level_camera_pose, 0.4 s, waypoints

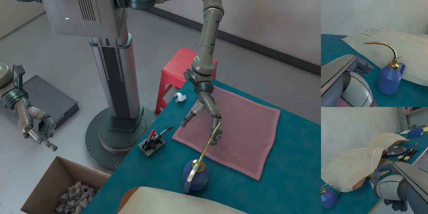R -284 588 362, 85 53 -3, -3 0 -100, 0, tips 33 78 94, 29 110 116, 5 29 74, -8 26 68, -19 29 64. L 118 691 415, -46 64 -62, -73 12 67, 93, tips 14 10 122, 21 -104 119, 4 -104 123, -13 -105 119, -28 -101 99. Camera 1541, 0 80 60, 100 0 0
R429647340585553497497500400000t500500500i500500500m500500500r500500500l500500500 L530673354454564438427512567093t500500500i500500500m500500500r500500500l500500500

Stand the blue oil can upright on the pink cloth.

Ri500499500l500500499 L536675345463559428412504548093t500501499
